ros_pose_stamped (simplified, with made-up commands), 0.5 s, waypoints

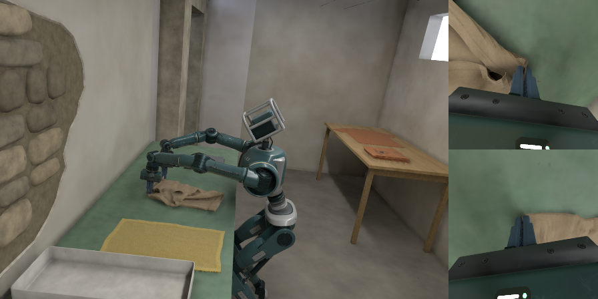R 612 -156 26, 0 0 -100, -100 1 0, 3. L 643 79 31, 9 1 -100, 100 -1 9, 4. Base. Camera 215 1732 866, 2 -95 -31, -99 -5 10
right_pose: {position: {x: 0.6125, y: -0.1564, z: 0.0261}, orientation: {x: -0.704, y: 0.710, z: 0.000, w: 0.001}}
right_gripper: {position: 0.0029}
left_pose: {position: {x: 0.6435, y: 0.0794, z: 0.0313}, orientation: {x: 0.708, y: 0.704, z: 0.034, w: 0.029}}
left_gripper: {position: 0.0037}
base: {forward: 0.0000, left: 0.0000, turn_left: 0.000}

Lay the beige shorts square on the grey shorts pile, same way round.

right_pose: {position: {x: 0.6126, y: -0.1571, z: 0.0246}, orientation: {x: -0.704, y: 0.710, z: 0.000, w: 0.000}}
right_gripper: {position: 0.0129}
left_pose: {position: {x: 0.6439, y: 0.0799, z: 0.0300}, orientation: {x: 0.708, y: 0.704, z: 0.038, w: 0.034}}
left_gripper: {position: 0.0149}
base: {forward: -0.0001, left: 0.0000, turn_left: 0.000}
